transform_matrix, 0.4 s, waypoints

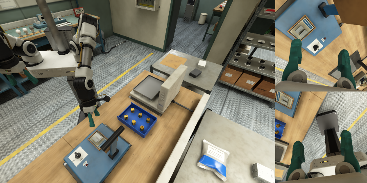R 464 26 1359, 0 0 -100, 0 -100 0, 72. L 572 294 1174, 36 8 -93, 93 -11 35, 72. Camera 938 459 1727, -69 10 -72, 13 99 1
right matrix: 1.000 0.000 -0.001 0.464 0.000 -1.000 -0.001 0.026 -0.001 0.001 -1.000 1.359; gripper: 0.072
left matrix: 0.079 0.928 0.363 0.572 0.991 -0.114 0.077 0.294 0.113 0.354 -0.929 1.174; gripper: 0.072

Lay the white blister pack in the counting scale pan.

right matrix: 1.000 0.000 0.000 0.464 0.000 -1.000 0.000 0.026 0.000 0.000 -1.000 1.359
left matrix: 0.477 0.854 0.208 0.557 0.861 -0.502 0.085 0.258 0.177 0.138 -0.974 1.079
